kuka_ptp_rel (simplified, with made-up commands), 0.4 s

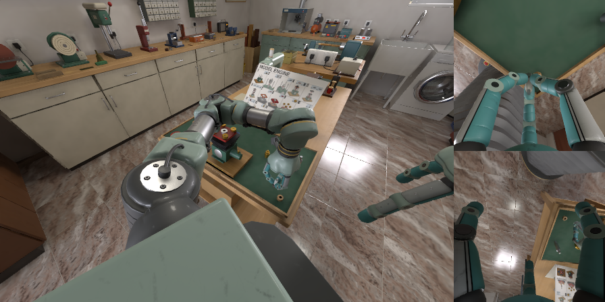R joints 111 14 -77 104 -110 127 140, 383 -3 292, 0 0 -100, 0 100 0, 142, tips 0 -82 147, 71 41 147, -71 41 147. L joints 73 54 -69 131 -138 126 36, 375 240 83, 0 -1 -100, 100 10 0, 7, tips 0 9 146, 10 -6 146, -12 -7 146. Torso joints 280. Base. Head 59 45. Camera 68 71 538, 37 61 -70, 85 -52 0

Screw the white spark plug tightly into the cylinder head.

R: PTP_REL {A1 -0.02, A2 0.05, A3 -0.01, A4 0.00, A5 0.00, A6 -0.01, A7 -0.05}
L: PTP_REL {A1 -0.85, A2 6.63, A3 6.94, A4 -0.16, A5 1.10, A6 5.49, A7 19.05}
L: GRIP(0.0)
L: SET_thumb({thumb_x 0.0, thumb_y -1.6, thumb_z -0.3})
L: SET_index({index_x -2.2, index_y 0.1, index_z -1.1})
L: SET_middle({middle_x 2.0, middle_y 2.2, middle_z -1.4})
